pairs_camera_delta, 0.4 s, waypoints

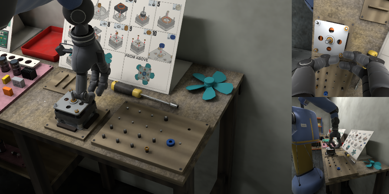R -146 -4 1164, 7 79 61, 35 -59 73, 3, tips 0 -14 159, 15 15 161, -15 7 157. Camera 766, -7 -78 -62

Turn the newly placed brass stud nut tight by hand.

position x=+0 y=-4 z=+4 rotation rx=-3.3 ry=-36.0 rz=-28.2 grip=+6 thumb thumb_x=+0 thumb_y=-2 thumb_z=+0 index index_x=+0 index_y=+1 index_z=-1 middle middle_x=+0 middle_y=+8 middle_z=+3
